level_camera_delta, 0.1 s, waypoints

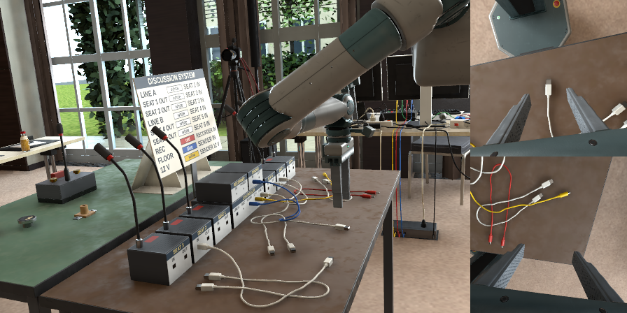R 418 278 1783, 9 99 -4, 40 0 92, 90. L 267 425 1283, 1 100 -1, -46 -1 -89, 68. Base. Camera 516, -2 21 98, 100 8 0

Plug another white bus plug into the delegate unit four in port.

R499500500500500500500 L499505501500503499500 B500500500
